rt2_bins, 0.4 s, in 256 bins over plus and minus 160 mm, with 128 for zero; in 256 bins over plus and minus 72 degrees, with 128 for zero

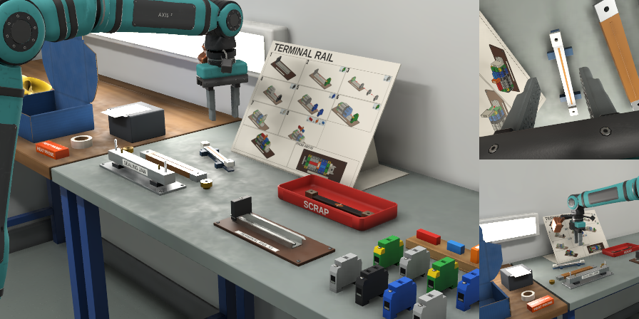R 700 -298 135, 0 0 -100, -65 76 0, 46. Camera -1008 -910 635, 90 30 -32, 31 -95 -3

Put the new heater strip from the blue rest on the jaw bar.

0 154 150 82 128 128 128 169
